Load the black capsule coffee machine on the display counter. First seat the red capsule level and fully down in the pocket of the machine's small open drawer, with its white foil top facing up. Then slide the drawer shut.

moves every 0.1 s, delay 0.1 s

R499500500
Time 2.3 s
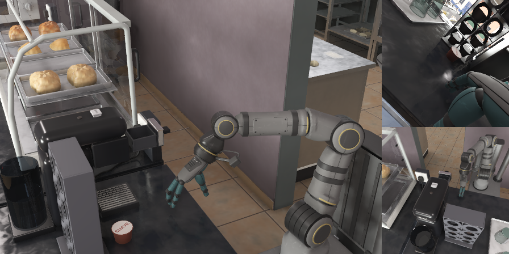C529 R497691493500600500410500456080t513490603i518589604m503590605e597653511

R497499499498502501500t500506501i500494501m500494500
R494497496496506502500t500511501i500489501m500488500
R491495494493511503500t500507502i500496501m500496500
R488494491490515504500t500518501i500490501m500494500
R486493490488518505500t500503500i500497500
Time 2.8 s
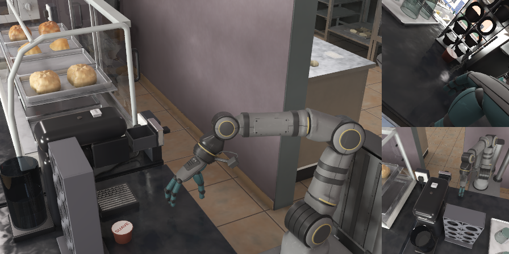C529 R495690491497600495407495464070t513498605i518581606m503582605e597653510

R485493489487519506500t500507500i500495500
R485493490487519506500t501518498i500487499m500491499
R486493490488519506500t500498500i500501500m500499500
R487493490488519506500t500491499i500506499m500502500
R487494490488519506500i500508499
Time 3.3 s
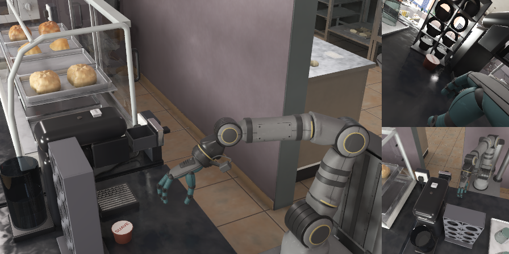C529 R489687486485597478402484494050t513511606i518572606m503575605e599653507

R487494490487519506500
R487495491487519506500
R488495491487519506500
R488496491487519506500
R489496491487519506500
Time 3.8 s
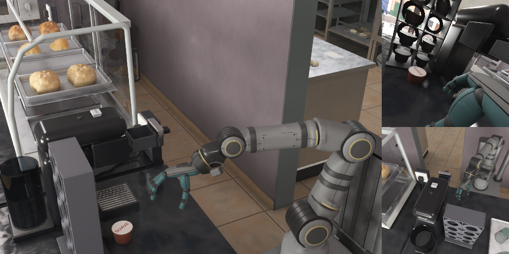C529 R483684481469589467406477526063t513502605i518577605m503578605e600653501

R489496491488519506500
R489496491488519506500
R489497491487519506500
R485496488487519506500
R479494483487519506500
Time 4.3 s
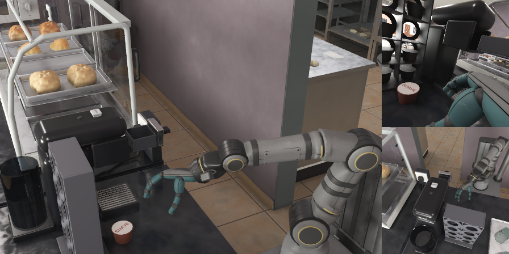C529 R478682477451579462420477555063t513502605i518577605m503578605e601653491

R475493479487519506500
R475495479487519506500
R480498483488517505500
R485500487490514504500
R490501492493509503500
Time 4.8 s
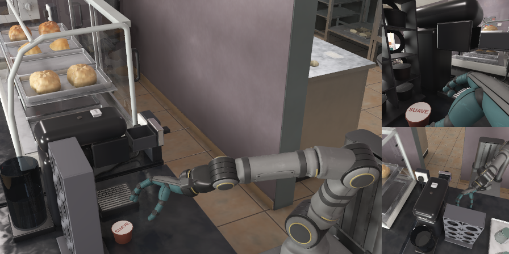C529 R469679469435567464440485579063t513502605i518577605m503578605e595654475

R494501496497505502500
hold
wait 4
R499500501
hold
hold
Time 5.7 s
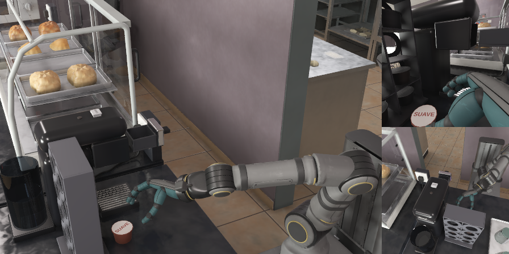C529 R467680468432564465445486583063t513502605i518577605m503578605e592656470

R498501500
R492506498
R486512494
R480518492
R478520490499500500500
R481517491
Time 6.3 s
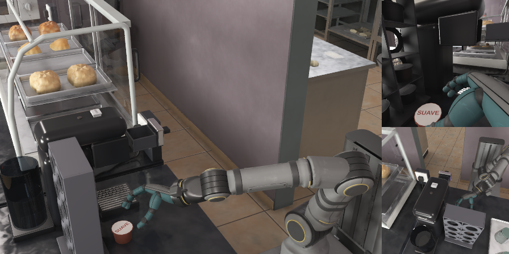C529 R463683466432564466446486583063t513502605i518577605m503578605e589656469

R485513493
R491508496
hold
hold
Rt500502500i500496500m500497500
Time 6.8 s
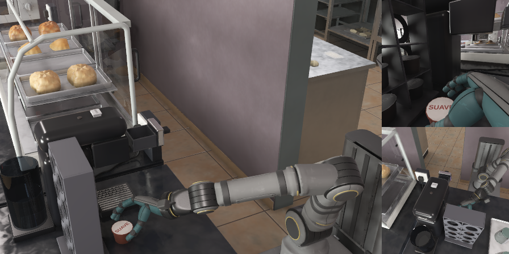C529 R457689463432564465445487583063t513502605i518577605m503578605e583656465

Rt500507500i500491500m500492500
Rt500511500i500488500m500488500
Rt500511500i500494500m500490500
Rt500503500i500495500m500495500
Rt500499500i500499500m500499500
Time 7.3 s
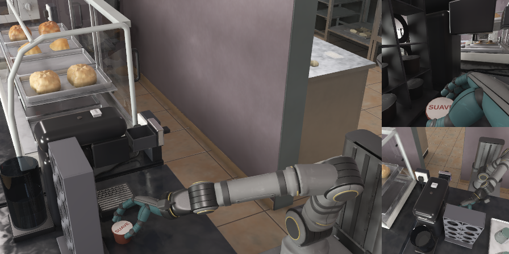C529 R457689463432564465445487583043t513511605i518567605m503567605e583656465

Rt500504500i500497500m500498500
Rt500511498i500494499m500497499
Rt500514498i500492499m500496499
Rt500511498
Rt500511498i500494499m500489498
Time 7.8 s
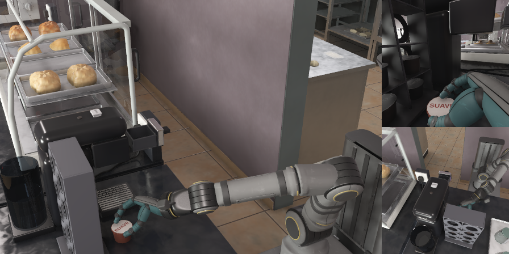C529 R457689463432564465445487583036t513515604i518559604m503569605e583656465

Rt500508499i500497500m501489499
Rt499506499i500499500m501490499
Rt499504500i500502501m501492499
Rt498502500i500504501m500493499
Rt499502500i500504501e501503494
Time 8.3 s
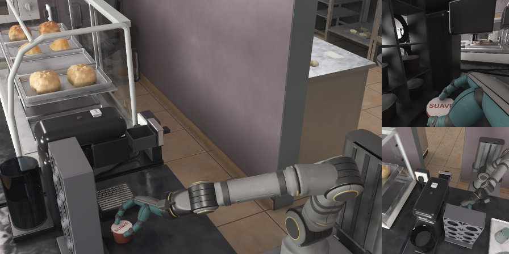C529 R457689463432564465445487583036t513513604i518556605m503568606e583656465

Rt499502500i500503500e501507487
Ri500502500m500495499e501511482
Rt499502500i500502500e501512481
Rt500504500e500513481
Rt500506499i500499500m500495499e500514480
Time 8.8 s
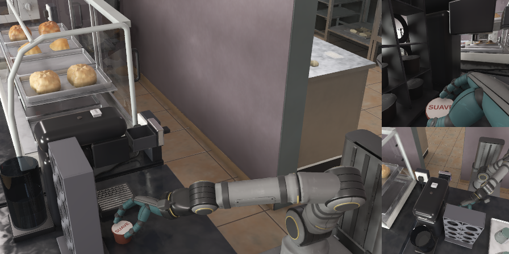C529 R457688463432564465445487583040t513511605i518561605m503566606e583659460

R501494501t500510499i500497500m500494499e501512484
R504481502
R512467505t500508499
R524458509t500505500i500501500m501494499
R535454513t499503500i500502500m501495499
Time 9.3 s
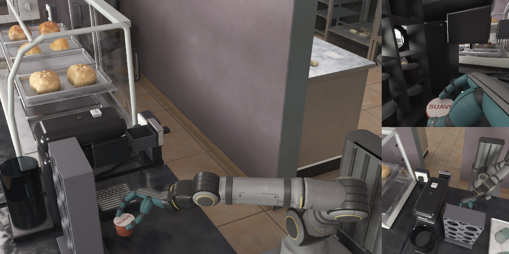C529 R460681464432564465445487583037t513513605i518558605m503567606e585663455

R542455516
R546457517501500499500t499503500i500502500
R547459517m500496499
R544462516t500504499e526511500
R538468514t500507499i500498500m500495499e518513493
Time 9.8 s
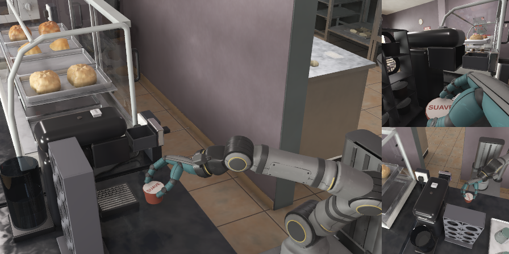C529 R479662470432564465445487583040t512511605i518561605m503566606e599663461

R527476510t501509499i500497500m500494499e511511492
R515486506e505506496
hold
R500499501500500500500t499505500i500501500m500495499
Rt499504500i500502500
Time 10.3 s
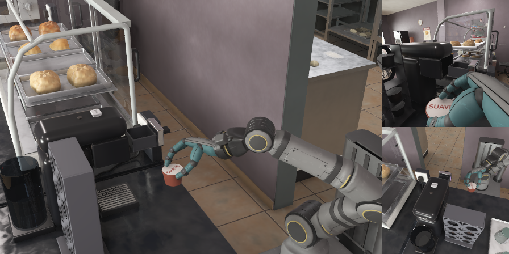C529 R488654474432565465445487583037t513512605i518558605m503566606e604667459

Rt499503500
R496496504t499503500i500502500m501496499
R492487512
R486476521t499504499
R481466529t500508499i500498500m500495499
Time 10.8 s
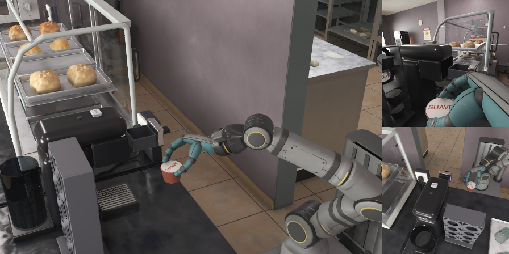C529 R487652476432565465445487583040t513511605i518561605m504566606e603666460

R477462535500501500500t500509499i500497500
R475464539t500509499
R475472540t500507500
R476482539t500505500i500501500
R476489539t500503500i500502500
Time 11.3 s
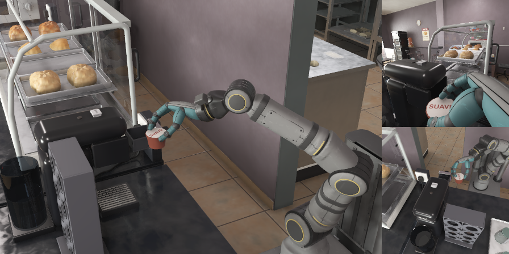C529 R477638491432565466446487583037t513512605i518558605m503567606e590656470

R476495539m500495499
R477501536t499502499i500502500
R481509529
R486516520t500504500
R491522510t500508500i500498500m501495499
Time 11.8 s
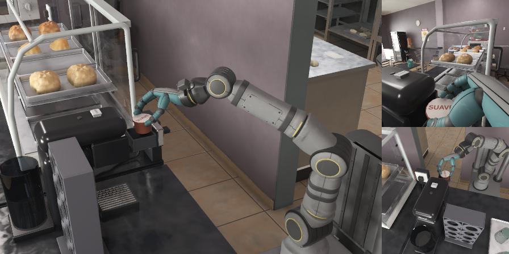C529 R468637506432565466446487583040t513511604i518561605m503566606e581651481

R495523503t500511499i500496499
R498519500m500494499e505502490
R499513500t500507499i500499500m500494499
Rt499504500i500502501m500494499
Rt499503500
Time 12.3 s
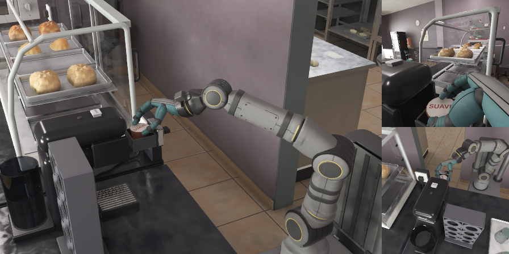C529 R466645508432564466446487583037t513513605i518558605m503567606e582651479

Rt499502500i500502500m501495499
Ri500502500
Rt499502500
Rt499501500m500498500
Rt500501500i500499500m499500500
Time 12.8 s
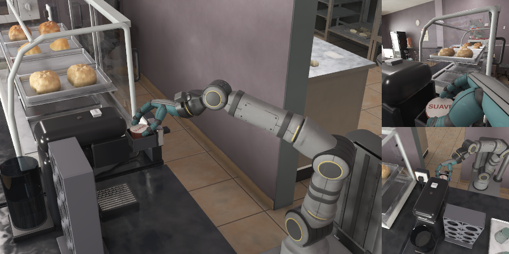C529 R466646508432565466446487583039t514512605i518561605m504567606e582651479

Rt500499500i500499500m500501500
Rt500498500i500501500m500502500
Rt500498500i500503500m500502500
Rt499497500i500504500m500503500
Rt499495500i500509500m500506500
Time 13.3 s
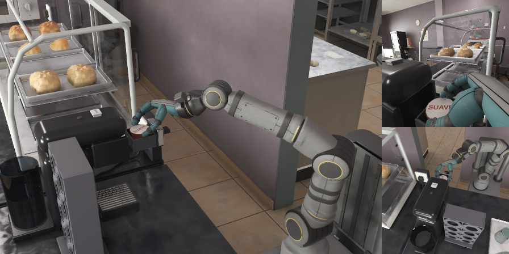C529 R466646507432565466446487583043t514510605i518562605m503569606e582651479

Rt499497499i500508500m500505499
R499500500i500506500m500501499
hold
R502495501
R509485504499500501500m500499500
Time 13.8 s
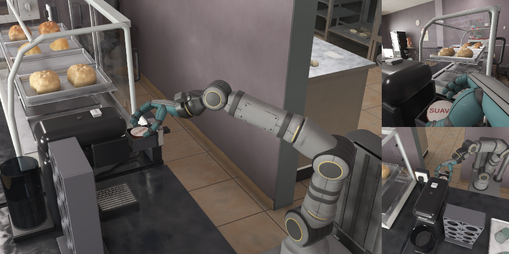C529 R466646507432565466446487583052t513507604i518571605m503573605e582651479

R520480509
R533484514
R541495517
R542508516
R534519513
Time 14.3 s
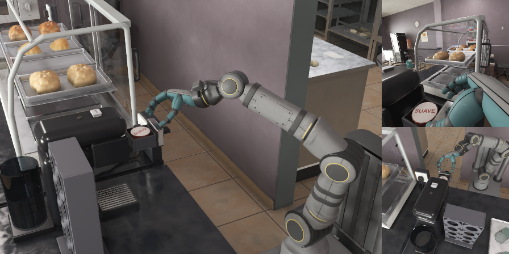C529 R478640512431563466446487583052t513507604i518571605m503572605e587652477

R519527507
R506526503
hold
R498507501
R499502500
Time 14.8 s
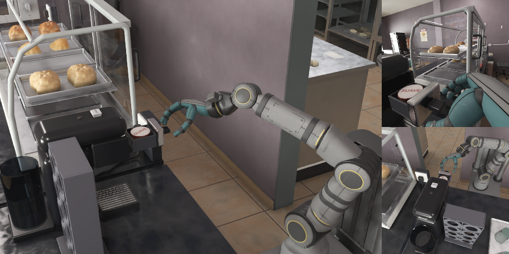C529 R485649515431563465446487583052t513507604i518571605m503572605e595655473

hold
R499500500
R495500498
R487499495501500499500
R477500490
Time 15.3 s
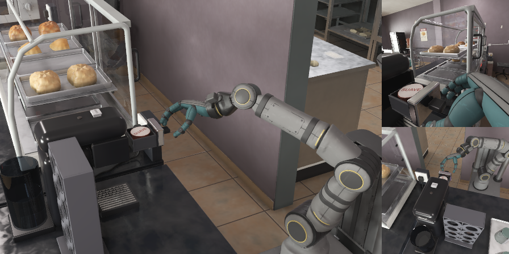C529 R484650514431564465446487583052t513507604i518571605m503572605e595655473

R467500486
R462500482e477494505
R460500482
R465500484i500501500
R474500488
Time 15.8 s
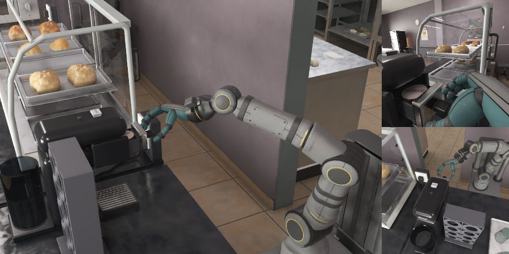C529 R471650508432565466446487583052t513507604i518571605m503572605e587653475

R483500492
R490500496
R493500498
Ri501500500
R496500499
